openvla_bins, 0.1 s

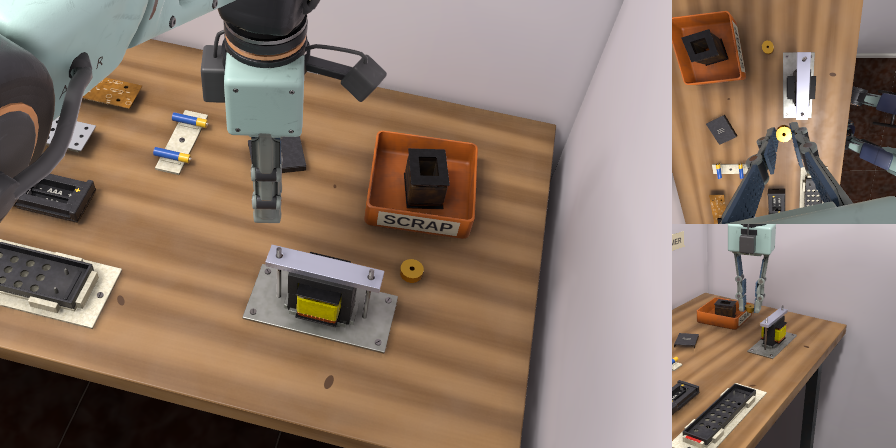R -65 -31 776, -6 61 79, 2 79 -61, 22. Camera 727, 6 -61 -79

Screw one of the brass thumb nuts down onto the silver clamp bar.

132 136 123 129 110 104 31
